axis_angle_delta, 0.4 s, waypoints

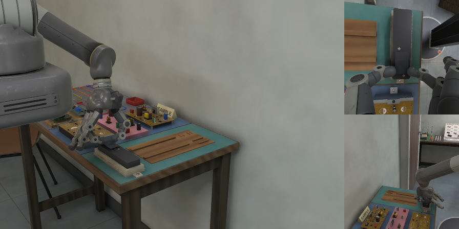R 408 258 47, -11 -31 -95, -99 1 11, 26, tips 0 -26 158, 30 110 168, 0 24 160, -30 110 169. Base. Camera -115 -719 521, 59 74 -33, 78 -62 1

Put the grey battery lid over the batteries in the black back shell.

position: 0.0 0.0 -0.1; rotation: 0.05 0.99 -0.09 0.1; gripper: 3.1; thumb: 0.0 -0.3 0.0; index: 0.0 -0.1 0.0; middle: 0.0 0.3 0.0; ring: 0.0 0.1 -0.1
base: 0.0 0.0 0.0
